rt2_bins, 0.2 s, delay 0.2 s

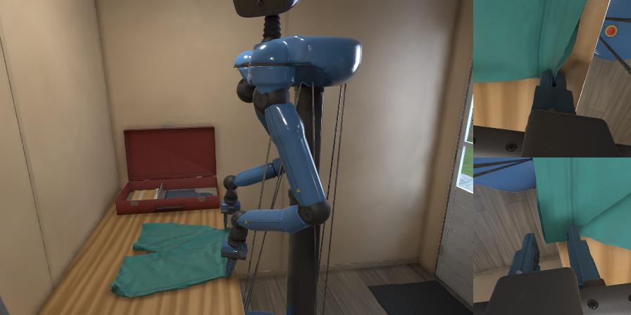R 181 -229 41, 5 0 -100, 100 -5 5, 34. L 218 120 25, 22 0 -98, -97 5 -22, 3. Base. Camera 297 1166 785, -11 -96 -27, -99 12 -2

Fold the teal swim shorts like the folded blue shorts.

0 143 124 148 128 127 138 164 128 128 128 128 128 128 254 128 128 128
